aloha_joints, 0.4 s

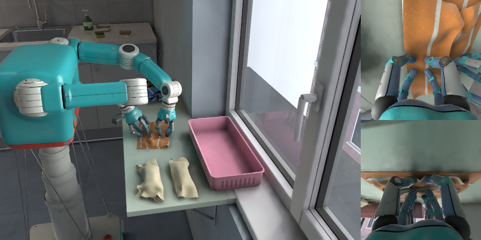R joints 92 12 -96 101 59 -81 77, 394 28 19, 43 -6 -90, 72 63 30, 27, tips 0 -19 123, 20 0 123, 0 22 123, -21 0 123. L joints 90 13 -92 56 -74 78 -85, 484 11 16, -18 2 -98, -78 -61 13, 27, tips 0 19 123, 21 0 123, 0 -20 123, -20 0 123. Torso joints 382. Base. Camera 335 -1285 768, 15 87 -47, 98 -18 -1
[1.563, 0.230, -1.611, 0.985, -1.295, 1.362, -1.482, 0.21, 0.000, 0.019, 0.123, 0.021, 0.000, 0.123, 0.000, -0.020, 0.123, -0.020, 0.000, 0.123, 1.602, 0.210, -1.673, 1.765, 1.036, -1.417, 1.340, 0.22, 0.000, -0.019, 0.123, 0.020, 0.000, 0.123, 0.000, 0.022, 0.123, -0.021, 0.000, 0.123, 0.382, 0.000, 0.000, 0.000]

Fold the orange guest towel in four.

[1.559, 0.216, -1.610, 0.954, -1.293, 1.368, -1.500, 0.10, 0.000, 0.012, 0.123, 0.016, 0.000, 0.123, 0.000, -0.013, 0.123, -0.012, 0.000, 0.123, 1.597, 0.207, -1.677, 1.766, 1.031, -1.416, 1.344, 0.12, 0.000, -0.012, 0.123, 0.013, 0.000, 0.123, 0.000, 0.016, 0.123, -0.014, 0.000, 0.123, 0.382, 0.000, 0.000, 0.000]
